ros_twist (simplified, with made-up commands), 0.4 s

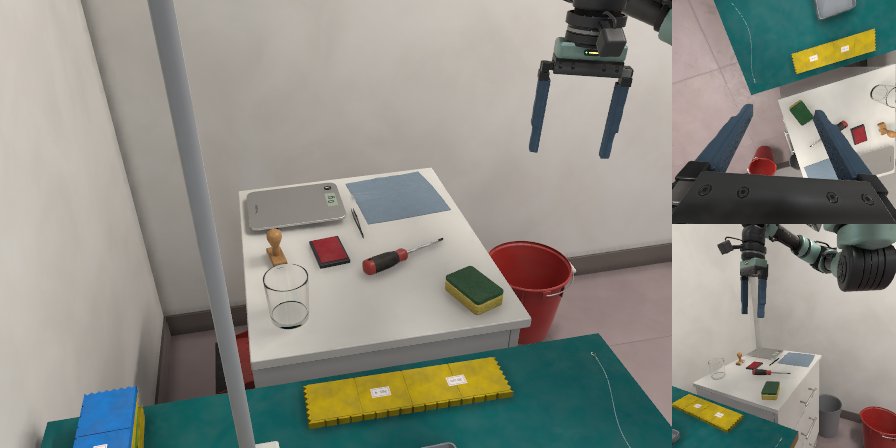R 233 228 371, 0 11 -99, 92 39 5, 80. Camera 40 1017 742, 51 -67 -54, -81 -58 -5

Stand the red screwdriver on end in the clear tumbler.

twist: {linear: {x: 0.000, y: 0.000, z: -0.023}, angular: {x: 0.00, y: 0.00, z: 0.00}}
gripper: {position: 0.080}
